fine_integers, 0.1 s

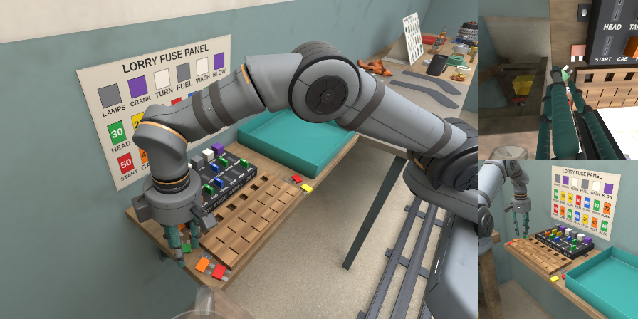R 570 329 27, -1 1 -100, 68 -73 -1, 44. Base. Camera 265 519 542, 50 -62 -61, -76 -65 3
56951,32897,2679,-29155,-11478,48,4396,0,0,0

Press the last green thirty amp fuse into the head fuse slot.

56792,32858,2230,-28677,-12628,53,4454,0,-19,0
